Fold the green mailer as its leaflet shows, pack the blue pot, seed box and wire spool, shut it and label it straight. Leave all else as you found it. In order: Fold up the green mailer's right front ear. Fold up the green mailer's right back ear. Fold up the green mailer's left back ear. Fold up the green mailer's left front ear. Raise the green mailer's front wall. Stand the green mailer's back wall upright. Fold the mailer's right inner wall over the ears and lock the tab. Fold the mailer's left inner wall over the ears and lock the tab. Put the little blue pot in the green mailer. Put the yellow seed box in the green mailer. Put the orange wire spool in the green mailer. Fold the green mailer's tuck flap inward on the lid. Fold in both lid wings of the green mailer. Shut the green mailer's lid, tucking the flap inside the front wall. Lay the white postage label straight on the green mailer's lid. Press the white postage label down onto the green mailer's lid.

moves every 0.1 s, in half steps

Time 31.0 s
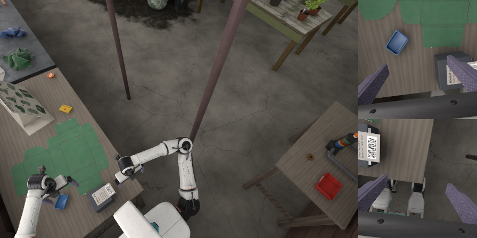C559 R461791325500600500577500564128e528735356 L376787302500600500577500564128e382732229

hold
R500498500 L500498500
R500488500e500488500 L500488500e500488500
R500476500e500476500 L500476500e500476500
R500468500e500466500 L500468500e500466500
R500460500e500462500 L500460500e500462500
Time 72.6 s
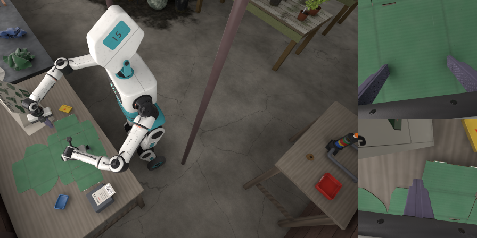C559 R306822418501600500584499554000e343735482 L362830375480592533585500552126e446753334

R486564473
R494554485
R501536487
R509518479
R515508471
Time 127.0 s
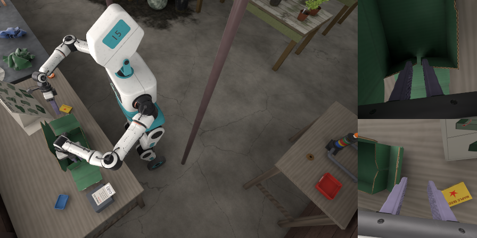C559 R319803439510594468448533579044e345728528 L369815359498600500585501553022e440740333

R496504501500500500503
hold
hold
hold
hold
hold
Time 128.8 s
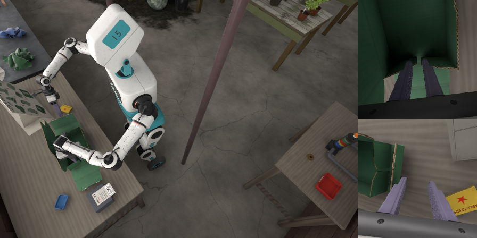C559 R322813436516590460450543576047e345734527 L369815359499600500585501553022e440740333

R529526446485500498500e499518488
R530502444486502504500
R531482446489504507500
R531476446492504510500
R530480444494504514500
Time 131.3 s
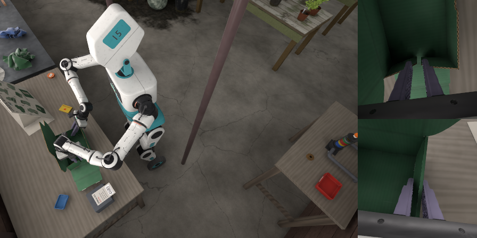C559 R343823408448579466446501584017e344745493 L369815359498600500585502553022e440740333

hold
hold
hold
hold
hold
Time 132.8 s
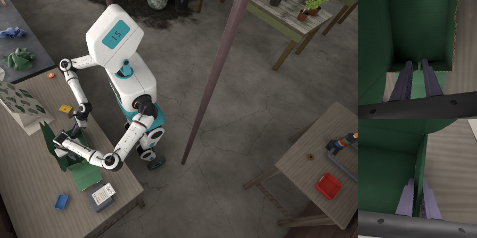C559 R343824408449579467447501585013e344745492 L368807362493600501575505566022e442738332

L471482545512448513497
R497508503502500499497 L469484546514448513500e489504507
L463488547516446512500e484504511
R497506503502500499497 L460490550517446510497
L458496553521448507497
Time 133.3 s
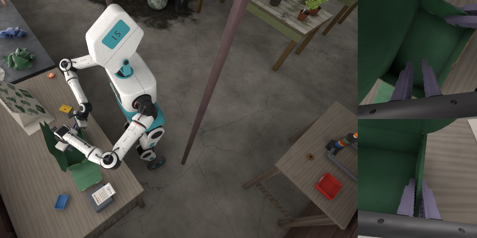C559 R343824408449579467447501585011e344745492 L359803375479598507533500594019e439739334

L455502554522448504500
L449506555525448501497
R496506501502500499497 L445508558527450499500
L444510559527450501497
L444512561527452501500e470518535
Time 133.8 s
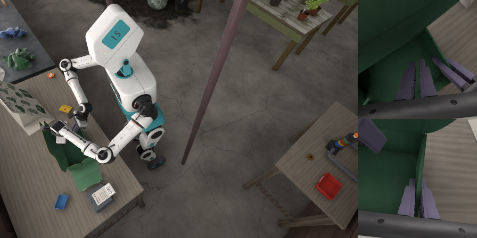C559 R343824408449579467447500585009e344745492 L345804391472594518485477596009e430746343

L445510558527452499497e471518537
L450510551525456499500e477522535
L464522537519470501497
R497506503 L482530517509484502500
R497514503 L497538505502494501500
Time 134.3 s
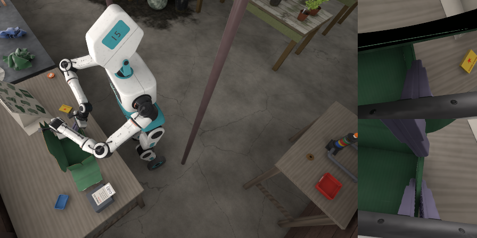C559 R343824408449579468447500585009e344745492 L334808403466590526456461580000e424751352

R497522503 L506540498
R497528503 L514550496
R499534502 L515564494499500496500
L517566493
R499528502503500495500
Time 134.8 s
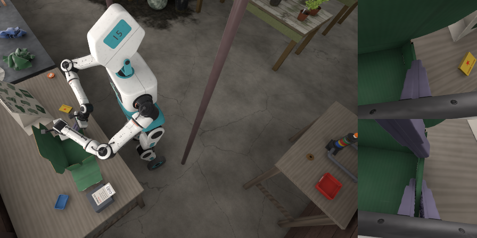C559 R343826408447578467447500585009e344746492 L334810403460588527456456578000e427754351

hold
hold
hold
hold
hold
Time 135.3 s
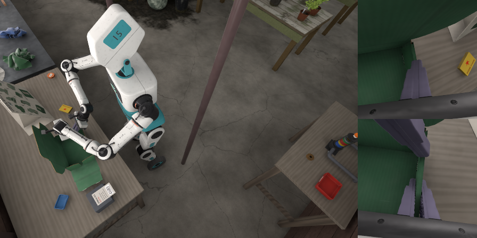C559 R343826408448579467447500585009e344747492 L334811403460587528456455578000e427754350

hold
R497524503 L515566494
hold
hold
hold
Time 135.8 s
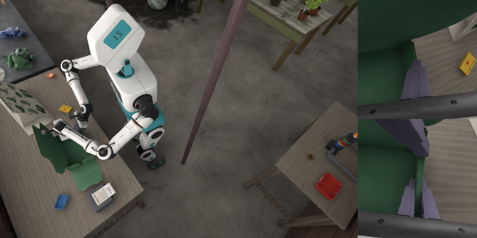C559 R343827408448579468447500585009e344747492 L334811403460587528456455578000e427754351

hold
hold
hold
hold
hold
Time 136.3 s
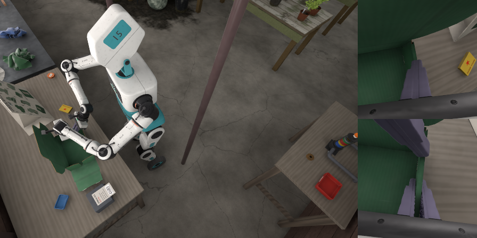C559 R343827408448579468447500585009e344747492 L334811403461588528456455578000e427754351

hold
hold
R498520499 L509530495
R499522498 L510500491492500488500
R499522498 L525478468491500488500
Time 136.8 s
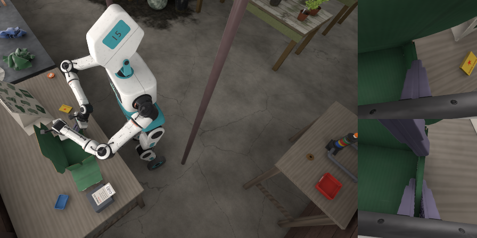C559 R343828408448579468447500585010e344747491 L335811402464590526454459579000e426753351

L540462441489502491513e517462462
L556468423487500489500
L564482416486500487500
L567490413486500485500
L567492411486500485500
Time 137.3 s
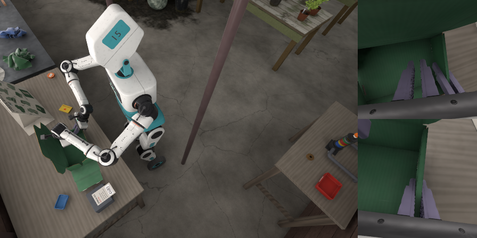C559 R343828408449580468447500585009e344747491 L348804385472595516451472582013e435746339

L567496411488500485500
L567500411491500484518e544478465
L565506412491500484500
L565508412491500484516
L566510414493500483500
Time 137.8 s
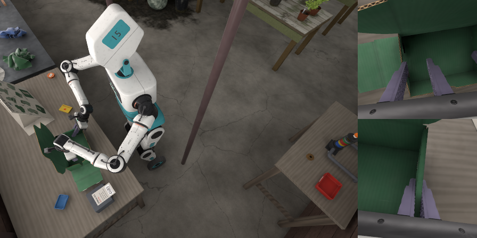C559 R343828408449580468447500585009e344747491 L369803358487599505448489585047e448741329

L564512414493500483510
L562524415494500485500
L558536416497500488503
L552552424500500494500e548504487
L544564434504500499500e547508489
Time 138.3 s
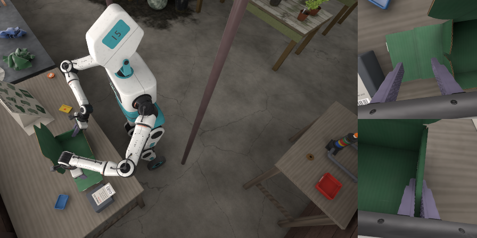C559 R343828408449580468447500585009e344747491 L385811335498600502447497585060e461741325

L535566445504500501500
L525556456502500501500
L513532474501500502500
hold
hold
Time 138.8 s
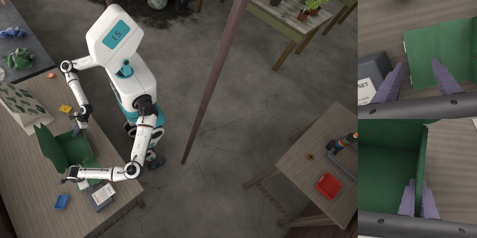C559 R343828408449580468447500585009e344747491 L391822325497600505447494585060e468744324

L498502501
hold
hold
L499502502
hold
L501502502
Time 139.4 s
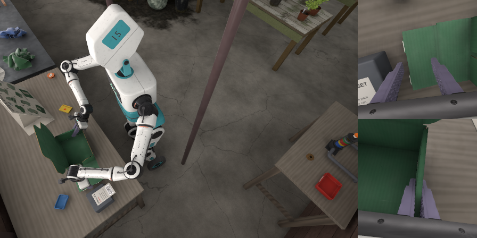C559 R343828408449580468447500585009e344747491 L391822326497600504447495585060e468744324

L500502500
hold
hold
L500526500
L500548500
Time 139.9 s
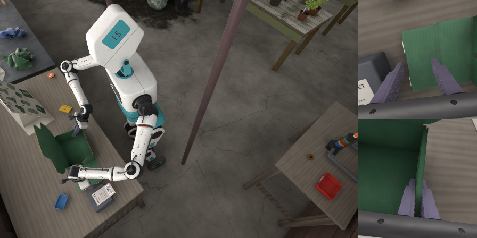C559 R343828408449580468447500585009e344747491 L392826326497600505447495585060e468744324

L496540507
L489520513
L485508521
L485500521
L485484521502500501500
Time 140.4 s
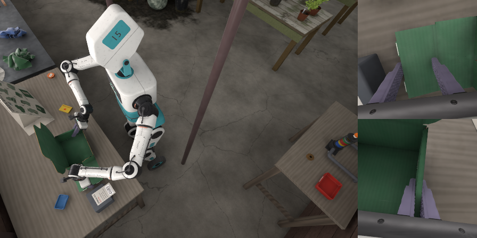C559 R343828408449580468447500585009e344747491 L390829328498600503446496584062e465747325

L484468523
L481460528
L479464531
L477480535499500498500
R498516501 L475496538495500495460
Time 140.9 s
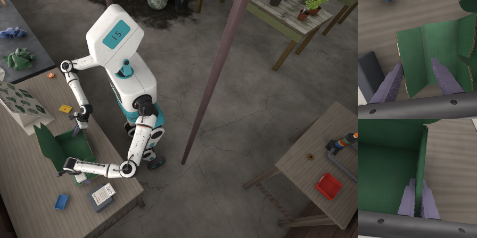C559 R343828408449580468447500585009e344747491 L386820334499600501446499584061e462745325

L483502528495502497460
L491504513500502500460
L497504503502500501500
hold
L499502502502500499460
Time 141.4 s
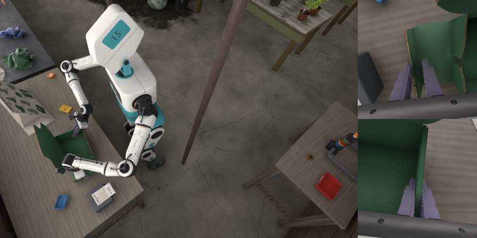C559 R343828408449580468447500585009e344747491 L385820336500600500447500585011e459745326

L498502501
hold
L499498498498500501500
L497474503497500503500e505484495
L492448508495500505500e504472491
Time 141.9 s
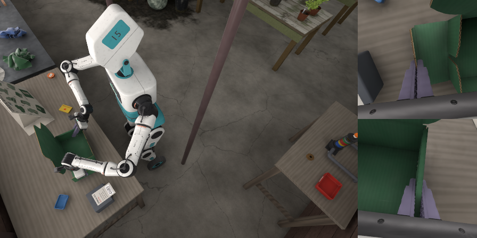C559 R343828408449579468447500585009e344747491 L385816337500600500447500585002e459744326

L484440517492500510500
L478444525492500515500
L472450535492500515500
L467456540494500514500
L465466545494502514500
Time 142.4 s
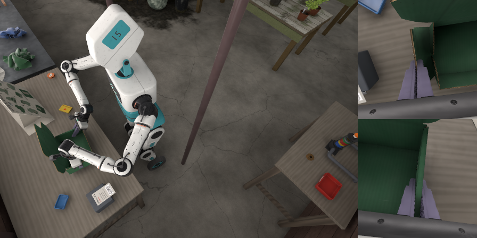C559 R343828408449579467447500585009e344747491 L379802347493600495446500584002e456739326

L465476545495500512522
L475488530496500509500
hold
hold
L504502493501500504509
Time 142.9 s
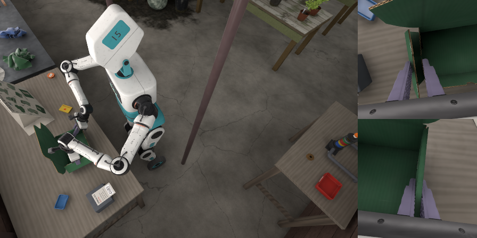C559 R343828408449580468447500585009e344747491 L375800352488599493447500585033e452739327

L519496470507500504500
L536490442514502506508
L546494427519502507500
L546502425521502509503
L544516426524502510500e584494489
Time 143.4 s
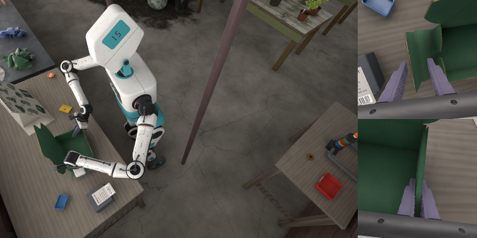C559 R343828408449580468447500585009e344747491 L386799335481598509449483584044e471738322

L543524428525502510500
L539526438523502508500
L530522450519500507500
L517512471510500506500
hold
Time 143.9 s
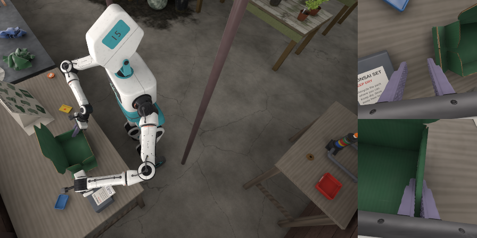C559 R343828408449580468447500585009e344747491 L394803322474593525451465580044e484738322

hold
hold
L495534512507500502500
L488562524512500507500
L478564535515500510500
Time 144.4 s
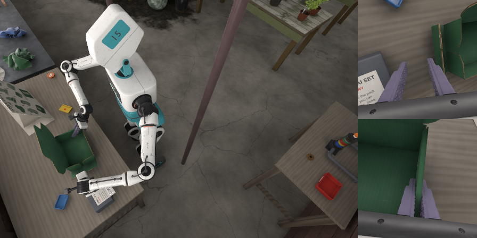C559 R343828408449580468447500585009e345747491 L392812326471591530453459578044e484741322

L470548543514500513500
L468524548508498512500
L466498551502498514500
L466482549497496513503
L466476549493496512500e505490496
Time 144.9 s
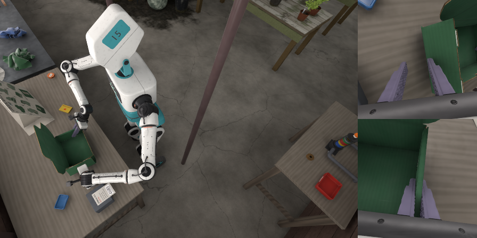C559 R343828408449580468447500585009e345747491 L383813339459585533457451575044e484745323

L464480551491496513500
L463488554489496513503
L464500551486496510500
L466506551483494507500
L472510543478494504500
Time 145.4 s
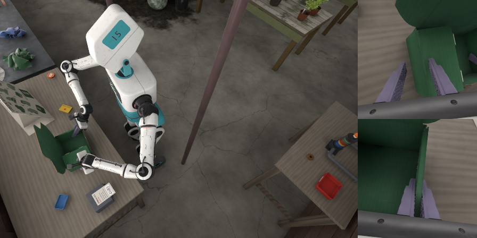C559 R343828408449580468447500585009e344747491 L374811352449584517457458580049e482746323

L477512544474494505500
L484518533469492502500
L493516521469492500497
L498510509481494499500
L502508499491498498492
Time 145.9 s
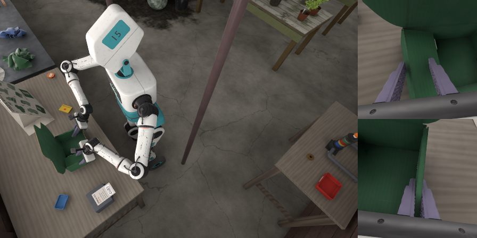C559 R343828408449580468447500585009e344747491 L371813359446584495453475585050e473751326

L507516496485496498500
L511526495476492496482
L514532496472492497500
L515536500472494497490
L515536494479494498487
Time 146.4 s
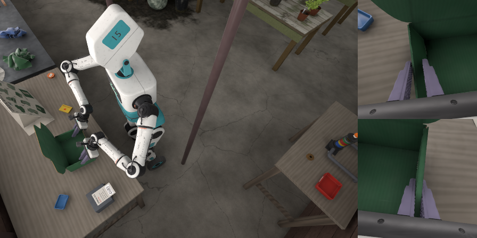C559 R343828408449580468447500585009e344747491 L374818357447580471447496585021e468757329

L514538496487496497493
L515546494e498510507
L515550494500500492500
L511538493
hold
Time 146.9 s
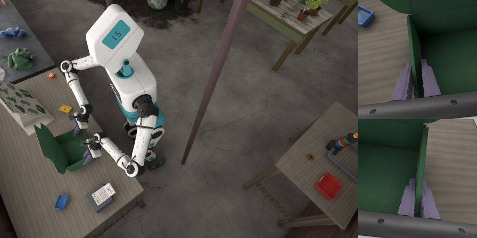C559 R343828408449580467447500585009e344747491 L375823357447579467447499585017e467760331

L506516492
hold
L506512492501498496500
hold
hold
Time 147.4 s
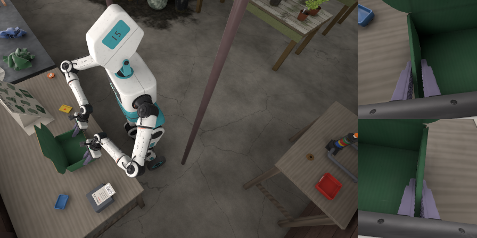C559 R343828408449580467447500585009e344747491 L375824357448579468447499585017e467760331

hold
R498494501502500499519 L504510493499500496497
R499478496 L503510495
R499478496
R501480498
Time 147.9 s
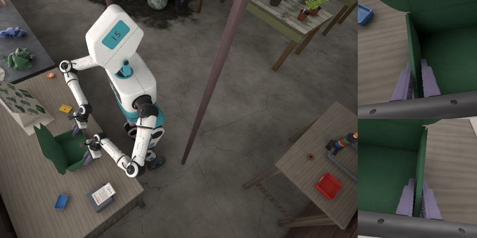C559 R343825407449580469447499585024e344746490 L375824357448579468447499585016e468760331

R507454502502498491500
R508424506506500486497 L501506496499500496497
R512416499508500483500
R516428481507498479500 L501506496499500498497
R519452447502496477500
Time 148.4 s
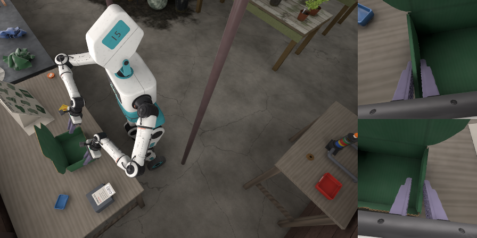C559 R347806404462588472446503584025e341734491 L375824357449579468447500585014e467760331

R525472416497496474497 L501506496499500498497
R529482403495496472500
R529486401494494471497 L501506496499500498497
R531494400493494473500
R535502401491496475497 L501504498502500499497
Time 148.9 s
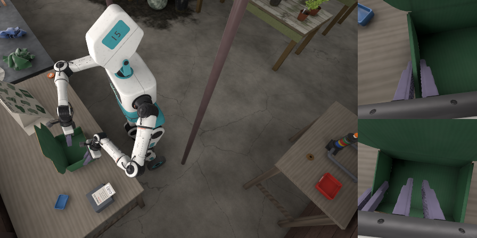C559 R355802377487593466445522581016e345734475 L375824357449580468447500585012e467760331

R540510402490496478500
R540514404490494478497 L501504498499500498500
R539516408490496480500 L501504498499500498497
R537520415491496482497
R525526441493498489500
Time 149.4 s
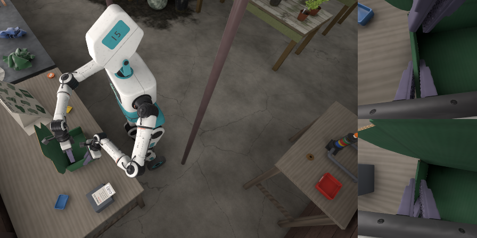C559 R366806353507591459448538576010e356740456 L376825357449580468447499585010e467760331

R512536474495500495497 L499506498
R503540495 L499512498
R500542506498500501497 L501520498
R499550511 L501526498
R503562512 L500530500501500498497
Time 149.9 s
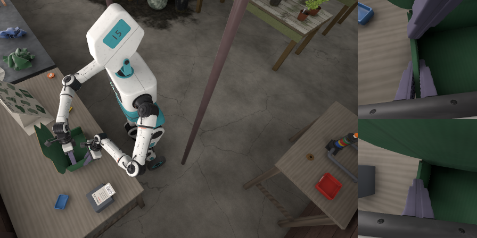C559 R366811352508589455449543574000e358744456 L376826357448579467446500584010e468761331

R503562512 L500524500501500496507
hold
hold
hold
hold
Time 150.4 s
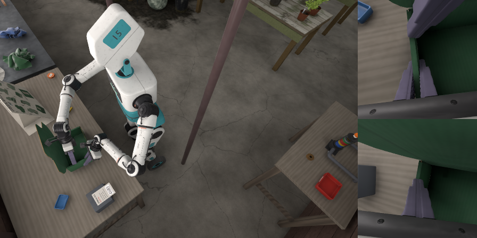C559 R366811352508588453449544574000e357745457 L376827357449580468446500584009e467761331

hold
hold
R503526503 L498502499500500500519
R501494504511498503513 L498490501
R502466531511500509500 L498486501
R501442564511502518500 L498480501499498498500
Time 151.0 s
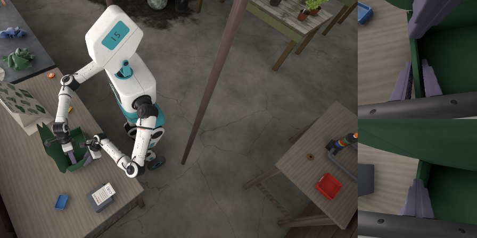C559 R367808354507591458447539576000e356742457 L375825357449580468447500585029e467761331

R496444590513504523500 L505454503504498493500
R494456599513506523500 L511424503509500487506e488454480
R487466605514510521500 L520414490508504485500
R478474608515512517510 L530422473508510485516
R467486607515516510500 L540446448507516488500
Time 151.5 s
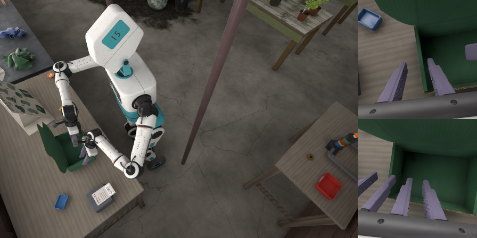C559 R364796381486594469447519583023e346730471 L380807355457586474449500586051e468750326

R456496605514520505509 L544468426504522491516
R449502603513522501500 L540480412502526493500
R445506602512522499510 L530482407503526495514
R443510601512524499500 L509488404501528496500
R444510598512524499510 L488494404499528498512
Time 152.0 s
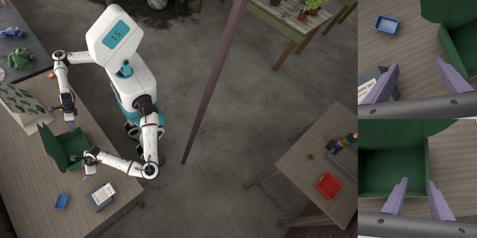C559 R351797409479596483465509593042e341727491 L388800331458590487471500596081e490737322

R443510596512524497500 L470500405499528498500
R443510596510524497509 L458506408499528498508
R443512594510526497500 L443510420498526501500
R442514592508528498509 L430512428498526501505e423510500
R439518589506530498500 L421516439498524501500
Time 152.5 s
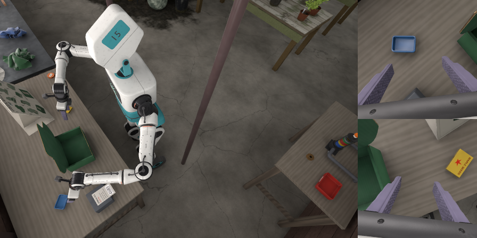C559 R335799435479598496489502599070e341727512 L375802307456590499497499600106e478738322

R437520588504532501508 L414518451498520501500
R434520586502534501500 L419520462498518499500
R435522582502534499506 L432518473498514499500
R443522574502530499500 L459512486496508501500
R454516560500524500500 L487506497496502501503
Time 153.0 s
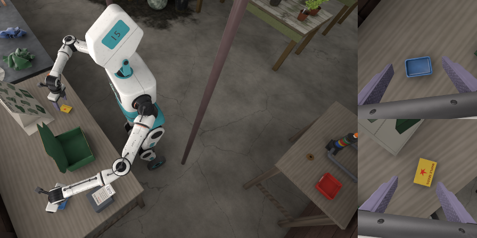C559 R318805458480598504520500598084e345728528 L356805298456590506512499599106e453741327

R474508534501514502500
R491502511501506502500
hold
R500500500
hold
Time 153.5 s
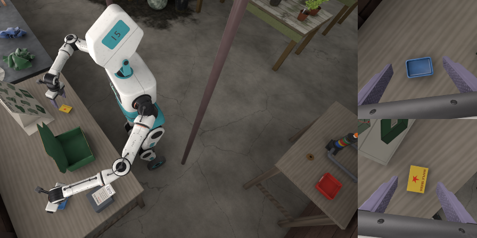C559 R315806463480598505527500596084e346729531 L356806298456590505511500599109e454741327

hold
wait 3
R502498501 L502498499
hold
hold
hold
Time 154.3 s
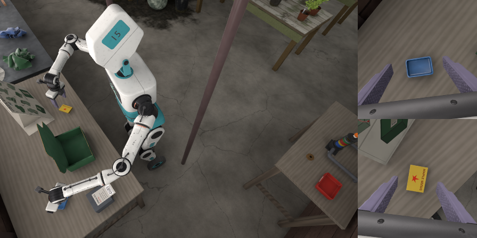C559 R315806463480598505527500596084e346729531 L356805298456590505511500599109e454741327

R499536502500502500500 L500538500
R499572502500504500500 L498574501500498500500
R498584501500504500500 L499586502
R498580499500504500500 L500576500500498500500
R501570502 L500568500
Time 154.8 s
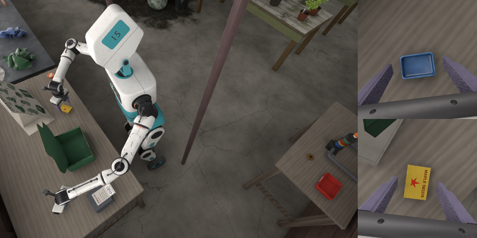C559 R314823463480598507530499595084e346735528 L356822298456590505510500599109e451748330

R500554500 L500556500
R500530500 L500532500
L500510500
hold
R500500500500500500497 L500500500500500500497
hold
